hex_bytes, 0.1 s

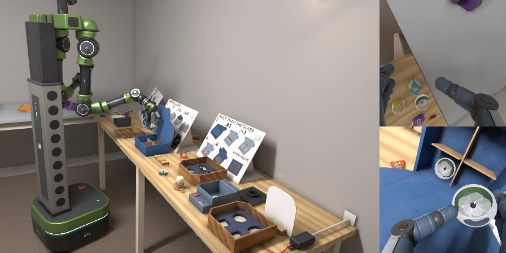R -180 552 1818, 40 91 -12, -79 41 46, 48, tips 0 10 133, 12 75 146, -12 75 146. L -878 533 2586, 5 88 47, -15 -46 88, 56, tips 0 -2 139, 12 -75 146, -12 -75 146. Base. Camera 714, 2 29 96, 100 -6 0

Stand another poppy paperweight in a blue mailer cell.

81580285981D7E8802BD08008008008008008008008008008008008008008008008F1800800800800800800800800800800800800
